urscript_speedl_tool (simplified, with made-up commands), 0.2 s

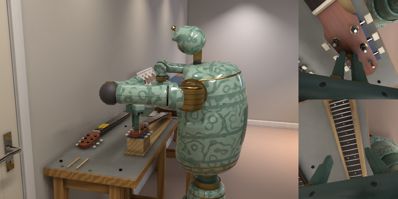R 76 444 1963, 0 100 0, 96 0 -27, 70. L -65 481 1529, 0 100 0, 47 0 -88, 14. Base. Camera 606, 0 22 98, 100 -1 0

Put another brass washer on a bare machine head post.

right: speedl(in_tool([0.000, 0.000, 0.000, 0.00, 0.00, 0.00]), a=5)
right: rq_move(94)
left: speedl(in_tool([-0.001, -0.001, 0.014, 0.00, 0.00, 0.00]), a=5)
left: rq_move(255)
set_base([0.000, 0.000, 0.00])
